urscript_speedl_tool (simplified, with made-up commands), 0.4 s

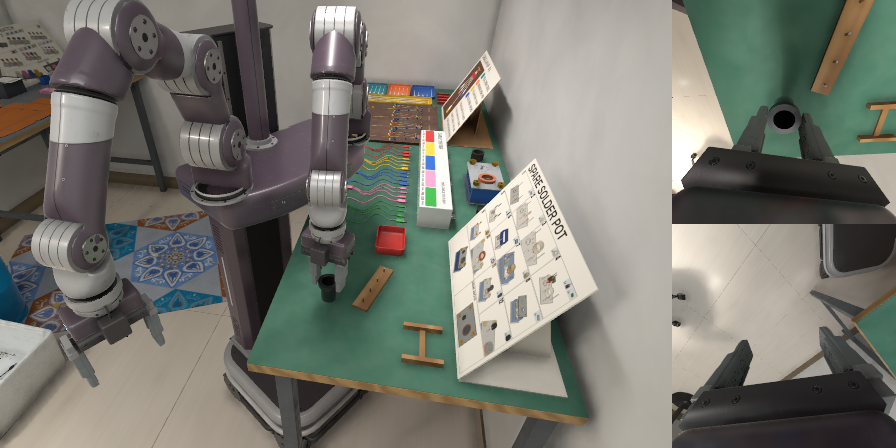R -330 543 401, 0 100 0, 70 0 71, 94. L -15 595 626, 0 100 0, 91 0 -42, 45. Base. Camera 1482, 0 58 81, 100 0 0

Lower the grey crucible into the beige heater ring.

right: speedl(in_tool([0.001, 0.000, 0.000, 0.00, 0.00, 0.00]), a=5)
right: rq_move(0)
left: speedl(in_tool([0.111, 0.042, -0.137, 0.00, -0.01, -0.02]), a=5)
left: rq_move(142)
set_base([0.000, 0.000, 0.000])
